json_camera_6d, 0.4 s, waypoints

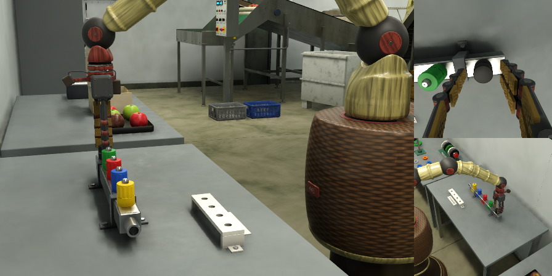R -265 13 1304, 1 97 23, -25 -22 94, 60. Camera 1242, 0 -97 -23
{"arm": {"position": [-0.265, 0.013, 1.304], "rotation": [-0.969, 0.065, -0.237, -0.245, -0.220, 0.944], "gripper": 0.060}}

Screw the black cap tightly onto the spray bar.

{"arm": {"position": [-0.254, -0.039, 1.292], "rotation": [-0.969, 0.048, -0.241, -0.245, -0.224, 0.943], "gripper": 0.060}}
